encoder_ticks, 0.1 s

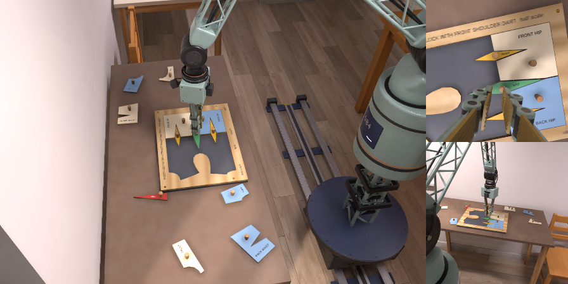R joints 8 49 106 0 25 11, 781 -111 79, 0 0 -100, -33 -94 0, 21. Torso joints 226. Camera 879 925 1123, -10 -67 -74, -99 15 0
2144,2606,3256,2049,2327,2174,21,226

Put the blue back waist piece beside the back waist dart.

2115,2599,3276,2048,2314,2197,21,226
